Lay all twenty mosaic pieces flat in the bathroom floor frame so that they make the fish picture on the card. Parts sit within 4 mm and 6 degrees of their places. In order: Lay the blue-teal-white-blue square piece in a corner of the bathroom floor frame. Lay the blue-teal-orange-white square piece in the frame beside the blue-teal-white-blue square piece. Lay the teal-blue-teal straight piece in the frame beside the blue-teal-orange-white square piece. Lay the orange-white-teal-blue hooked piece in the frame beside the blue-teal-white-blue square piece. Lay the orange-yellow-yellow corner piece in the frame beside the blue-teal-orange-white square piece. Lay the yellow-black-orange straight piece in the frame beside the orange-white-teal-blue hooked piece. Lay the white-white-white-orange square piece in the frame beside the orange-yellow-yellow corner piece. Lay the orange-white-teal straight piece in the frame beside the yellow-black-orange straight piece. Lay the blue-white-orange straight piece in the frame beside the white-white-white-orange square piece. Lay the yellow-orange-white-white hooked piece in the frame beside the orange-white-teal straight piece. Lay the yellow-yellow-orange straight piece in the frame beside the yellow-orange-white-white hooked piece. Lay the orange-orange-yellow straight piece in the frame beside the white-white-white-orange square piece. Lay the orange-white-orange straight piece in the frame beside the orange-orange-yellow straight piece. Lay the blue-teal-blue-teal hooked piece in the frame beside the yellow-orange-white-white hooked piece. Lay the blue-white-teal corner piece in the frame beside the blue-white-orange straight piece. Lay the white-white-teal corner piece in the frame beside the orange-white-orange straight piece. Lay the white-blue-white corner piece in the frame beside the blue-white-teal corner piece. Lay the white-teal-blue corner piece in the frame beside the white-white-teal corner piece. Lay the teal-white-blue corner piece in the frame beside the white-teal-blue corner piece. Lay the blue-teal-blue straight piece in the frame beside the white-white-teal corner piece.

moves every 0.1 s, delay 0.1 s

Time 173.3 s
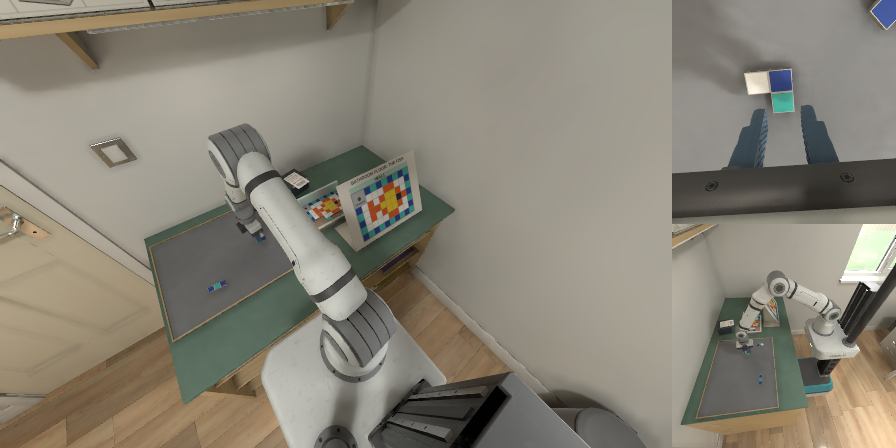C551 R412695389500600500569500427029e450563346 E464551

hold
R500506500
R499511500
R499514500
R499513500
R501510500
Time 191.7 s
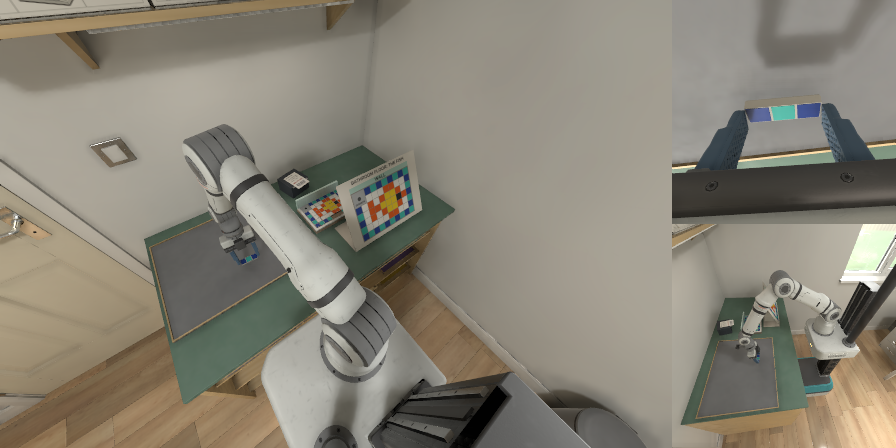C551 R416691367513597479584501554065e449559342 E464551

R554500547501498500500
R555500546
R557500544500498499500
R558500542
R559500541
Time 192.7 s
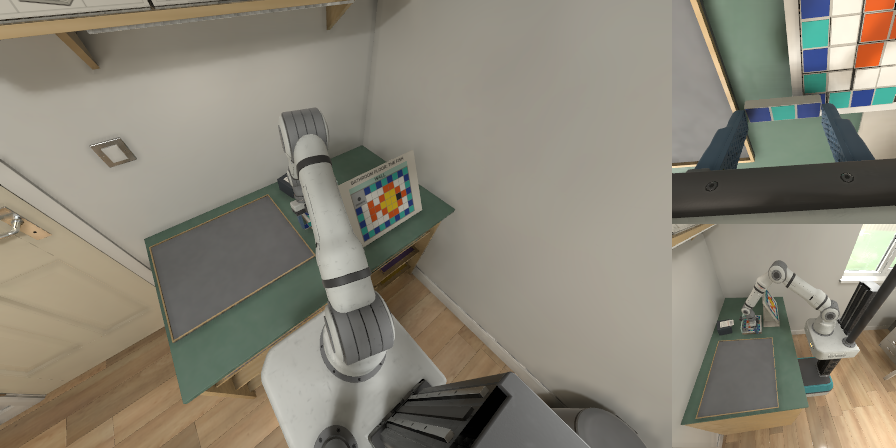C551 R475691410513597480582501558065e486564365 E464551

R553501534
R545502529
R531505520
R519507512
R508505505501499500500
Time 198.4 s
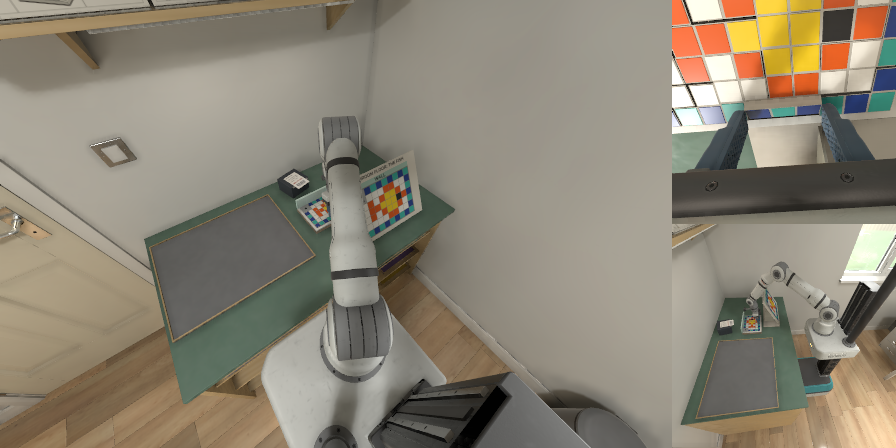C551 R499695425510599486581500559065e499570371 E464551

hold
hold
hold
hold
hold
R500497500
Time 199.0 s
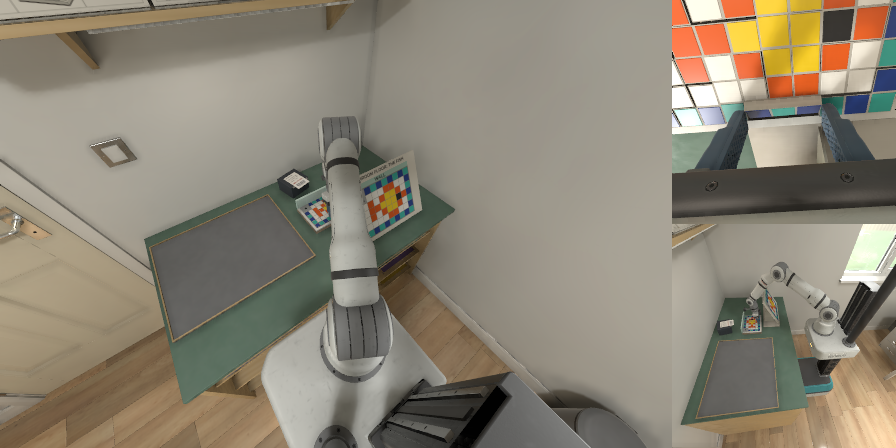C551 R499695425510599486581500559065e499570370 E464551

R500494500
R500493500
R500495500
hold
hold
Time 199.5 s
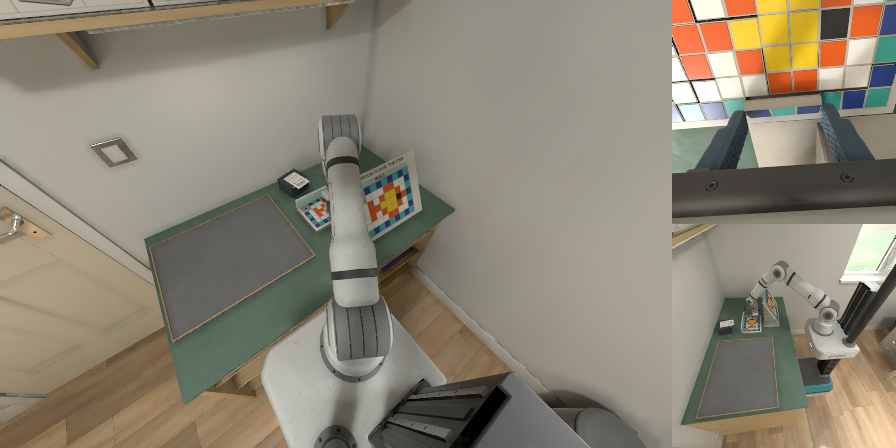C551 R499693425510599486581500559065e499568370 E464551

hold
R500500499501500500500
R500501498504500500500
R500503498504500501500
R500504498
R500505500501500500500
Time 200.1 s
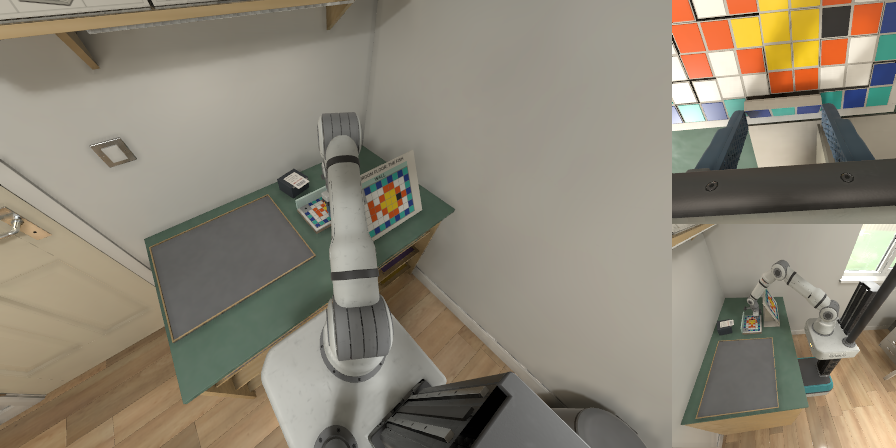C551 R499694425509599490581498559065e500567369 E464551

R500504500
R500504500
R501504500
R500500500
R500500499
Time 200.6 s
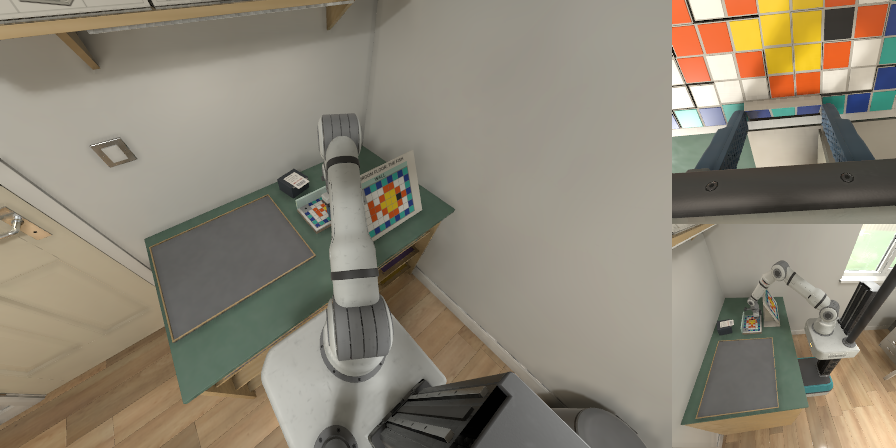C551 R499695425509599491581498559065e499568370 E464551

hold
hold
hold
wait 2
R500498499499500500500
R500496499498500499500
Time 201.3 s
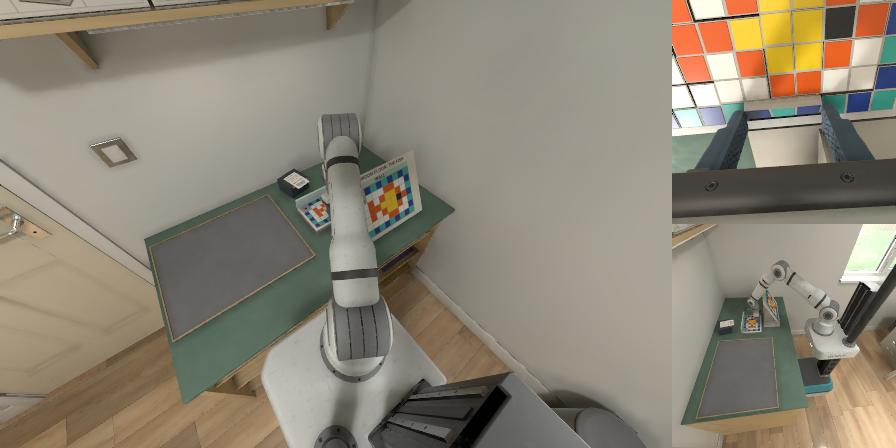C551 R499695425510599490581498559065e499568369 E464551

R500496500
R500498501
hold
R500501501
R500503500
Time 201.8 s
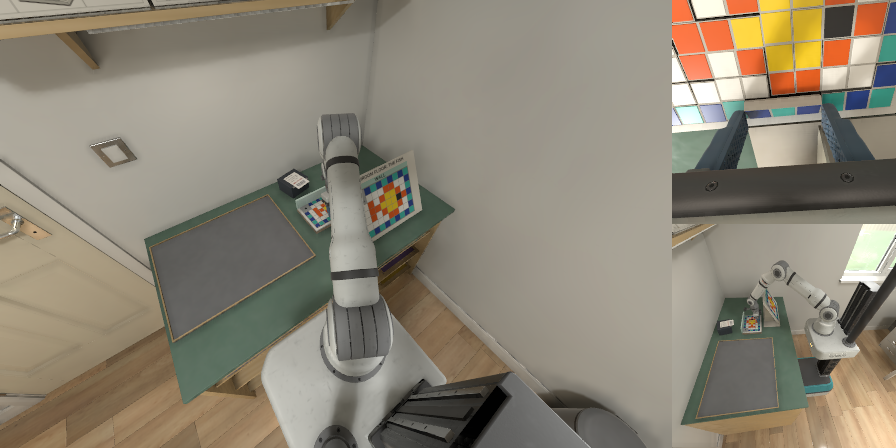C551 R499694425510599489581498559065e499568369 E464551

R500504500
R500504500
R501504500
R500500499
hold
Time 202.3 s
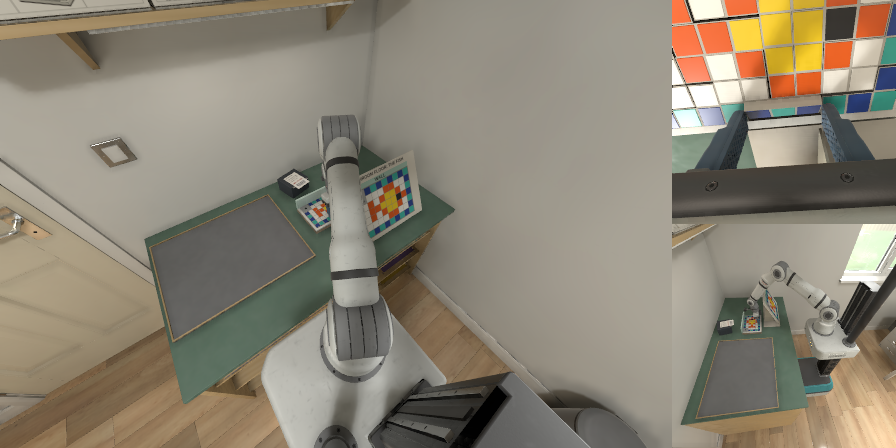C551 R499695425510599489581498559065e499568370 E464551

hold
hold
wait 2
R499499499
R499497499499500501500
R499496500
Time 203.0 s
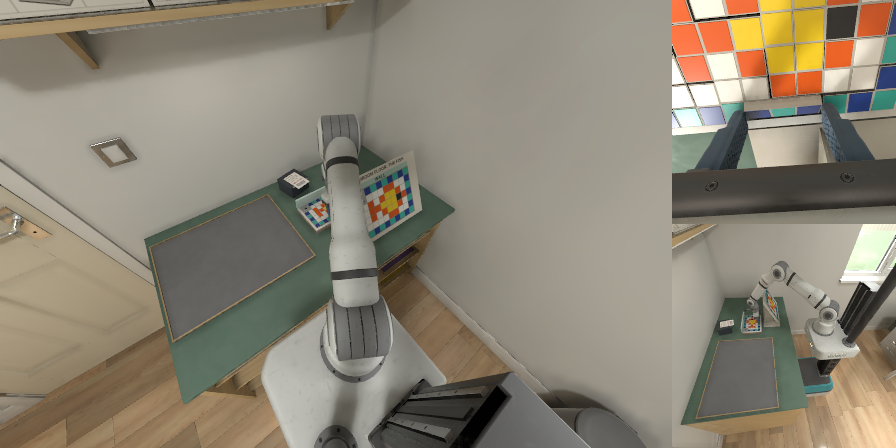C551 R498695424510599489581498559065e499568370 E464551

R500497502499500501500
R500499502
R501501501
R501503500
R500503500
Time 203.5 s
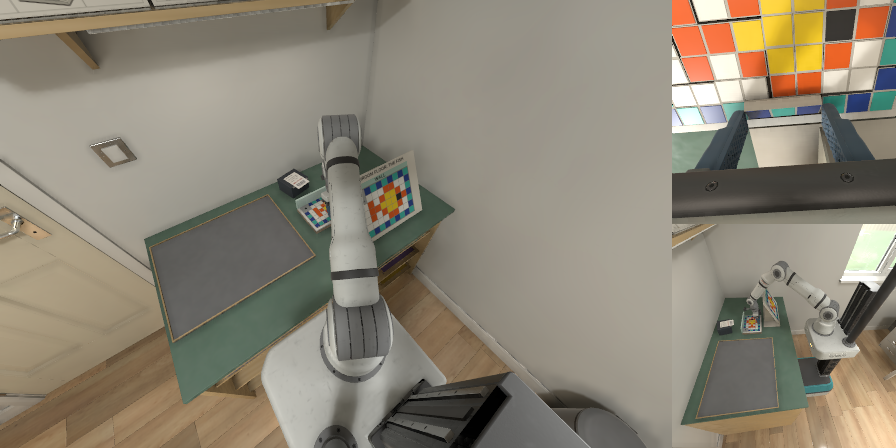C551 R498695425509599488581500559065e499569370 E464551

R500504500
R500500500
hold
hold
hold
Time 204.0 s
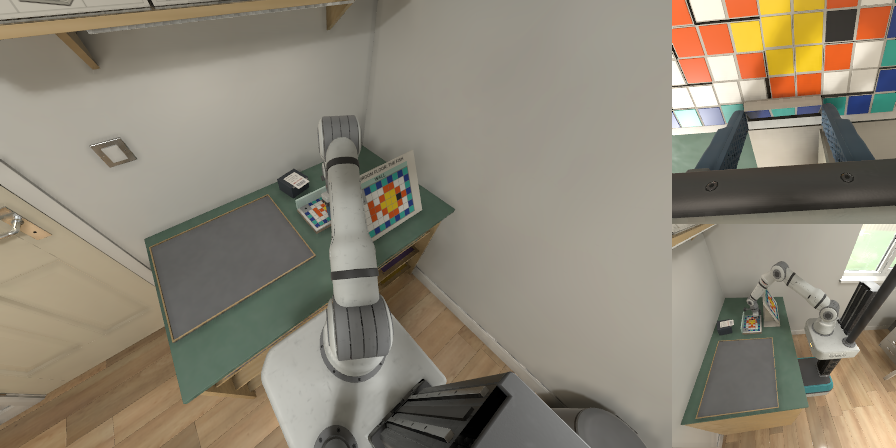C551 R499695425509599488581500559065e499569370 E464551

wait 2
R500497500
R500494500
R500493500
R500495500
R500497500
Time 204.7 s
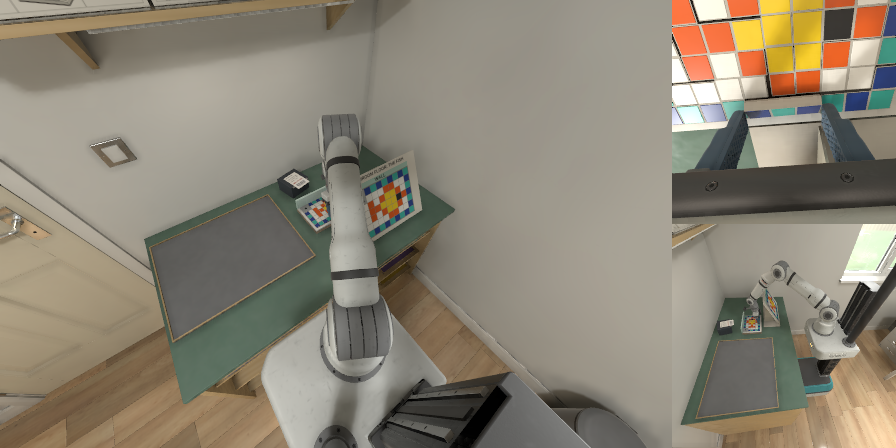C551 R498693425509599488581500559065e499568369 E464551

hold
hold
hold
R500501500501500500500
R500502499503500500500
R501503499503500500500
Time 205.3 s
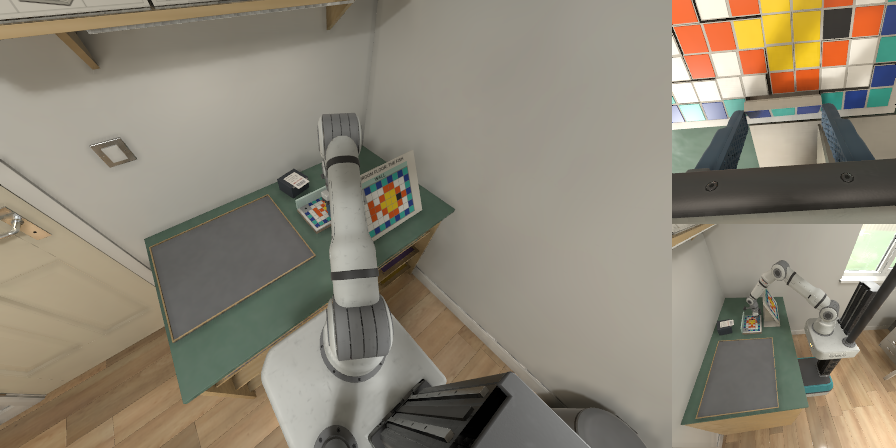C551 R498693425509599488581499559065e499567369 E464551

R501503500
R500504500
R500505500
R500505500
R501505500
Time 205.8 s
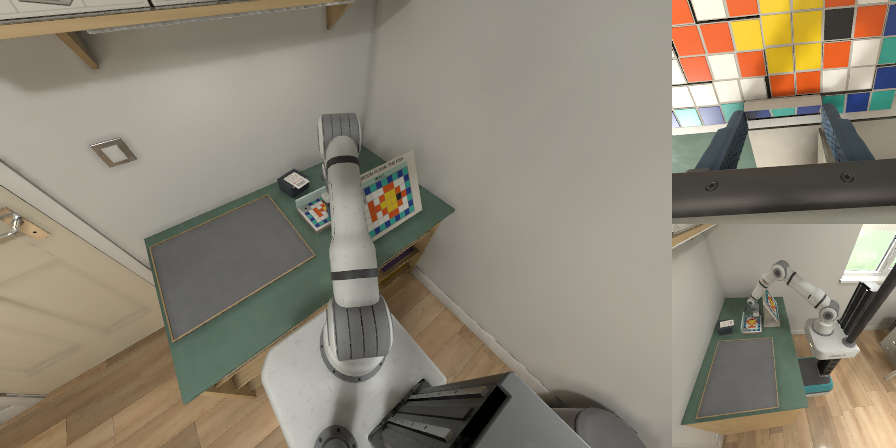C551 R499695425509599490581498559065e499568370 E464551

R500500500
hold
hold
hold
hold
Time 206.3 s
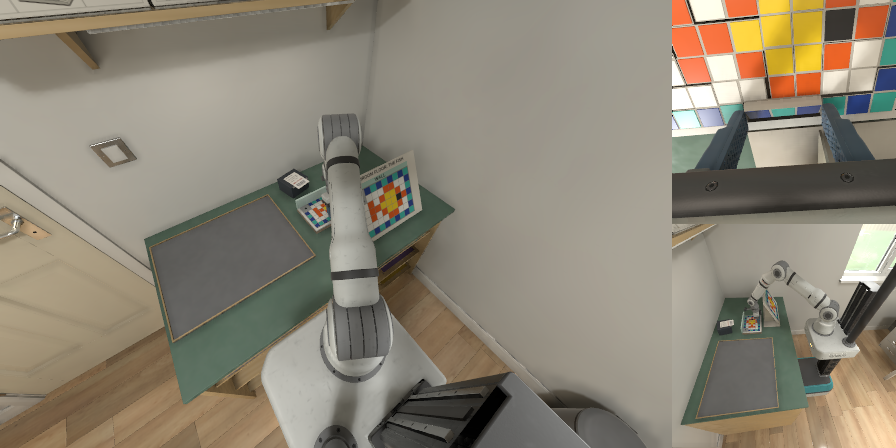C551 R499695425509599490581498559065e499568370 E464551

hold
hold
R500498500
R500496500499500501500
R500495500499500502500
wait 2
R500501500
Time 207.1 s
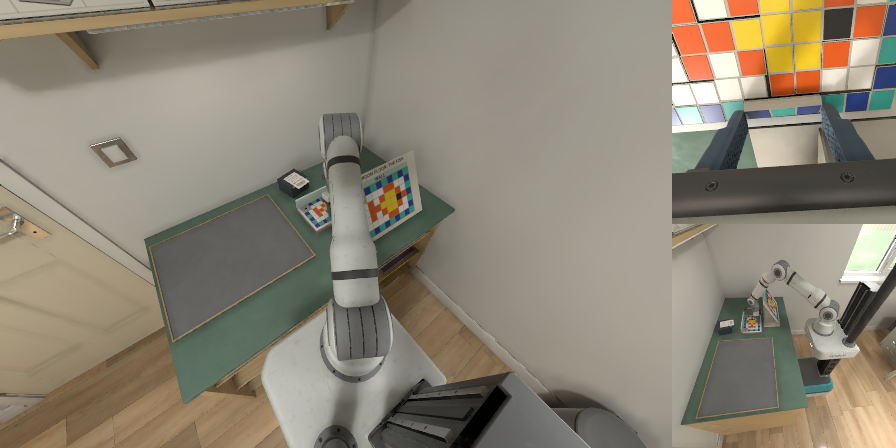C551 R499694425507599490581500559065e500567369 E464551

R500503500
R500504500
R500504500
R500505500
R500500500
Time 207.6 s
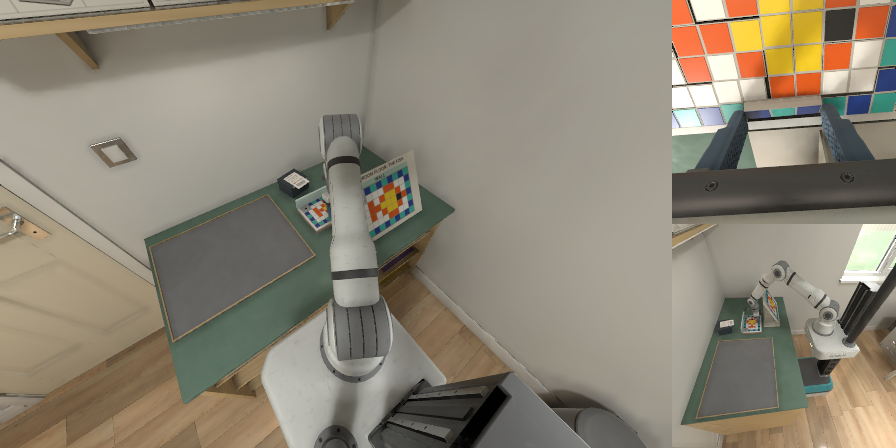C551 R499695425507599490581500559065e500568370 E464551

hold
R500499500
hold
hold
hold
R500500499499500499500
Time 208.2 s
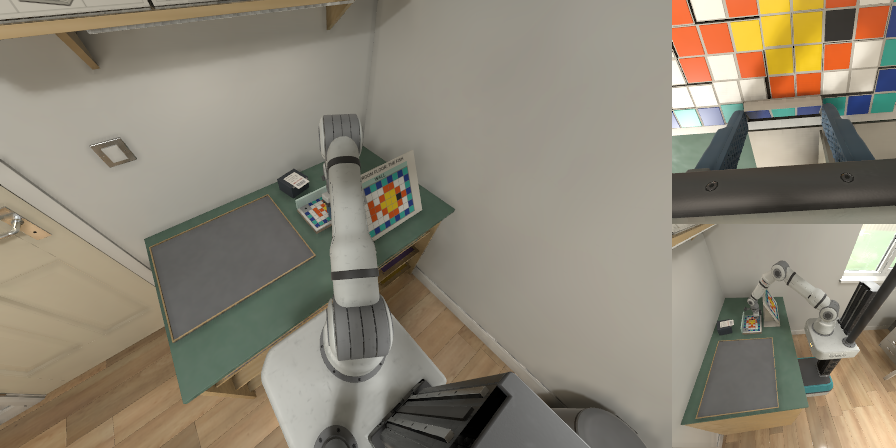C551 R499695425507599490581500559065e500568370 E464551

R501499499497500498500
R501498499494500496500
R502498499491500494500
R501498499489500492500
R501499499488500490500
